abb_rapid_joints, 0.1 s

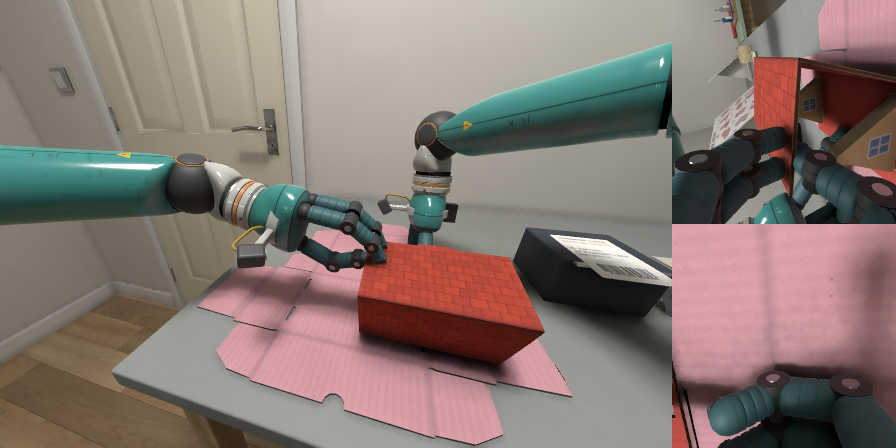R joints 85 30 -76 55 -90 82 -130, 551 -104 792, -14 3 -99, 98 -16 -15, 56, tips 0 -95 133, 12 -22 97, -12 -22 97. L joints 56 51 -58 96 -44 42 86, 429 -10 905, -10 -95 -29, 24 26 -93, 0, tips 0 10 145, 12 -5 146, -12 -5 145. Torso joints 466. Base. Head 6 25. Camera 198 9 1048, 90 9 -42, 10 -99 0
T_ROB_R: MoveAbsJ [84.5,29.8,-76.0,54.9,-90.2,81.7,-129.6], vmax, fine, tool0;
T_ROB_R: g_MoveTo 56.5;
T_ROB_R: Set_thumb [0.0,-95.2,133.2];
T_ROB_R: Set_index [11.5,-21.6,97.4];
T_ROB_R: Set_middle [-11.5,-21.6,97.5];
T_ROB_L: MoveAbsJ [56.3,50.6,-57.6,96.3,-43.6,42.3,85.7], vmax, fine, tool0;
T_ROB_L: g_MoveTo 0.0;
T_ROB_L: Set_thumb [0.0,9.9,145.3];
T_ROB_L: Set_index [11.5,-5.0,146.3];
T_ROB_L: Set_middle [-11.5,-5.0,145.1];
Set_torso [466.2];
Set_base [0.0,0.0,0.0];
Set_head [6.0,25.1];

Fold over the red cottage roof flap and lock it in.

T_ROB_R: MoveAbsJ [84.3,30.4,-76.6,56.7,-91.8,80.0,-128.1], vmax, fine, tool0;
T_ROB_R: g_MoveTo 41.5;
T_ROB_R: Set_thumb [0.0,-85.2,140.0];
T_ROB_R: Set_index [11.5,-21.5,97.8];
T_ROB_R: Set_middle [-11.5,-21.5,98.2];
T_ROB_L: MoveAbsJ [60.8,48.1,-60.2,88.6,-40.6,47.3,92.2], vmax, fine, tool0;
T_ROB_L: Set_thumb [0.0,-11.4,133.2];
T_ROB_L: Set_index [11.5,12.0,138.4];
T_ROB_L: Set_middle [-11.5,8.0,139.0];
Set_base [0.0,0.1,0.0];
